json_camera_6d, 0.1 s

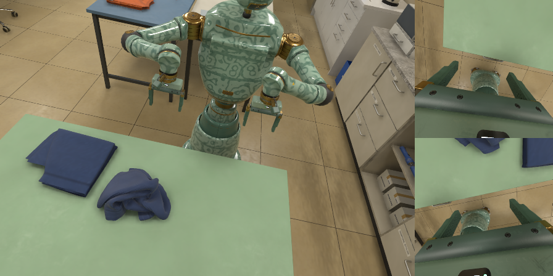R -172 -136 1046, -17 75 63, -98 -21 -2, 110. L 212 -51 1045, -15 76 64, -98 -21 2, 110. Base. Camera 1756, 14 -66 -74
{"right": {"position": [-0.172, -0.136, 1.046], "rotation": [-0.122, 0.621, -0.774, -0.977, -0.212, -0.016], "gripper": 0.110}, "left": {"position": [0.212, -0.051, 1.045], "rotation": [-0.143, 0.620, -0.772, -0.978, -0.207, 0.016], "gripper": 0.110}, "base": [0.000, 0.000, 0.000]}

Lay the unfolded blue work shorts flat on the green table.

{"right": {"position": [-0.172, -0.135, 1.046], "rotation": [-0.122, 0.621, -0.774, -0.977, -0.211, -0.015], "gripper": 0.110}, "left": {"position": [0.211, -0.051, 1.045], "rotation": [-0.144, 0.620, -0.771, -0.978, -0.206, 0.016], "gripper": 0.110}, "base": [0.022, -0.042, -0.002]}
